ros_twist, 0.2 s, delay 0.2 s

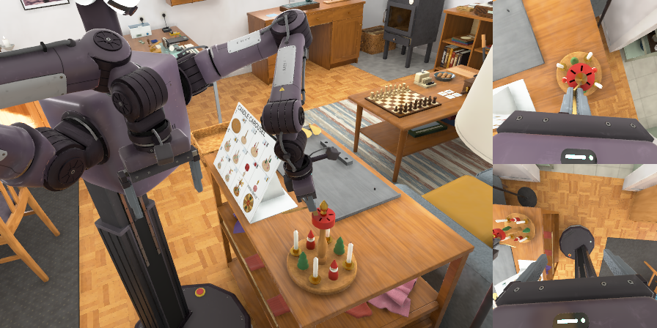R 292 -164 1242, 0 0 -100, -50 -87 0, 110. L 463 152 1021, 20 16 -97, 46 -89 -6, 7. Base. Camera 690 -514 1651, -43 70 -57, 88 47 -9

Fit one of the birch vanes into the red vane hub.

right_twist: {linear: {x: 0.000, y: -0.003, z: 0.000}, angular: {x: 0.00, y: 0.00, z: 0.00}}
right_gripper: {position: 0.110}
left_twist: {linear: {x: 0.017, y: -0.010, z: -0.005}, angular: {x: 0.31, y: 0.43, z: 0.07}}
left_gripper: {position: 0.005}
cmd_vel: {linear: {x: 0.000, y: 0.000}, angular: {z: 0.00}}
